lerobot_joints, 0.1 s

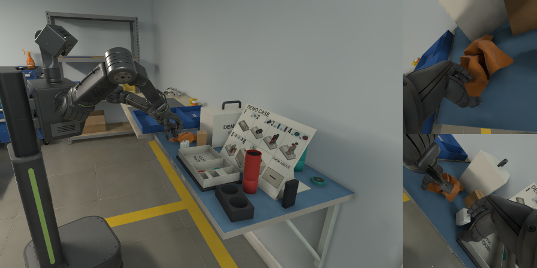R joints -23 132 8 126 67 -32 77, 481 -291 926, 0 0 -100, 100 -1 0, 44, tips 13 11 104, 18 67 105, 4 68 105, -10 68 102, -23 70 91. L joints 84 -10 -100 63 51 -75 88, 577 -139 819, 0 0 -100, -99 -11 0, 44, tips 13 -11 104, 18 -68 105, 3 -68 105, -10 -68 102, -24 -70 91. Torso joints 627. Base. Camera -160 -1262 1357, 61 71 -36, 77 -64 3
{"right_j1.pos": -23.0, "right_j2.pos": 132.2, "right_j3.pos": 8.3, "right_j4.pos": 125.9, "right_j5.pos": 67.2, "right_j6.pos": -32.4, "right_j7.pos": 76.5, "right_grip.pos": 55, "right_thumb_x.pos": 12.7, "right_thumb_y.pos": 11.0, "right_thumb_z.pos": 104.4, "right_index_x.pos": 17.7, "right_index_y.pos": 67.4, "right_index_z.pos": 105.1, "right_middle_x.pos": 3.8, "right_middle_y.pos": 68.1, "right_middle_z.pos": 105.4, "right_ring_x.pos": -10.3, "right_ring_y.pos": 68.2, "right_ring_z.pos": 102.4, "right_little_x.pos": -22.7, "right_little_y.pos": 69.9, "right_little_z.pos": 91.4, "left_j1.pos": 84.1, "left_j2.pos": -9.7, "left_j3.pos": -99.9, "left_j4.pos": 62.7, "left_j5.pos": 51.0, "left_j6.pos": -75.1, "left_j7.pos": 88.1, "left_grip.pos": 54, "left_thumb_x.pos": 12.7, "left_thumb_y.pos": -11.5, "left_thumb_z.pos": 104.5, "left_index_x.pos": 17.8, "left_index_y.pos": -67.8, "left_index_z.pos": 105.3, "left_middle_x.pos": 3.2, "left_middle_y.pos": -67.8, "left_middle_z.pos": 105.2, "left_ring_x.pos": -10.3, "left_ring_y.pos": -68.0, "left_ring_z.pos": 102.4, "left_little_x.pos": -23.5, "left_little_y.pos": -70.2, "left_little_z.pos": 91.4, "t1.pos": 626.9, "forward.pos": 0.0, "left.pos": 0.0, "turn_left.pos": 0.0}

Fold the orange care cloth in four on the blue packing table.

{"right_j1.pos": -23.1, "right_j2.pos": 132.2, "right_j3.pos": 8.3, "right_j4.pos": 125.9, "right_j5.pos": 67.2, "right_j6.pos": -32.4, "right_j7.pos": 76.5, "right_grip.pos": 55, "right_thumb_x.pos": 12.7, "right_thumb_y.pos": 10.2, "right_thumb_z.pos": 104.0, "right_index_x.pos": 17.6, "right_index_y.pos": 67.3, "right_index_z.pos": 105.0, "right_middle_x.pos": 3.8, "right_middle_y.pos": 68.0, "right_middle_z.pos": 105.4, "right_ring_x.pos": -10.3, "right_ring_y.pos": 68.2, "right_ring_z.pos": 102.4, "right_little_x.pos": -22.7, "right_little_y.pos": 69.9, "right_little_z.pos": 91.3, "left_j1.pos": 83.9, "left_j2.pos": -9.8, "left_j3.pos": -100.0, "left_j4.pos": 62.3, "left_j5.pos": 51.0, "left_j6.pos": -74.9, "left_j7.pos": 87.9, "left_grip.pos": 54, "left_thumb_x.pos": 12.7, "left_thumb_y.pos": -11.6, "left_thumb_z.pos": 104.5, "left_index_x.pos": 17.8, "left_index_y.pos": -68.0, "left_index_z.pos": 105.4, "left_middle_x.pos": 3.2, "left_middle_y.pos": -68.2, "left_middle_z.pos": 105.1, "left_ring_x.pos": -10.4, "left_ring_y.pos": -67.9, "left_ring_z.pos": 102.3, "left_little_x.pos": -23.1, "left_little_y.pos": -70.9, "left_little_z.pos": 91.4, "t1.pos": 626.8, "forward.pos": 0.1, "left.pos": -0.1, "turn_left.pos": 0.0}
